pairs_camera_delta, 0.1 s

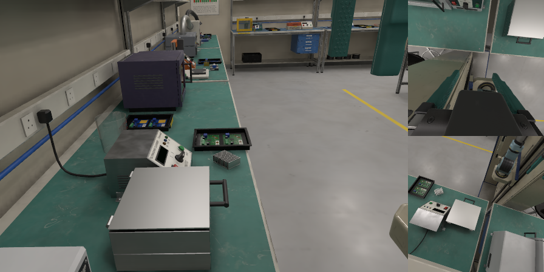R 138 -76 265, 3 91 41, 1 -41 91, 80. Camera 1395, -3 -91 -40

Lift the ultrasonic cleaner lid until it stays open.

position x=+0 y=+1 z=+0
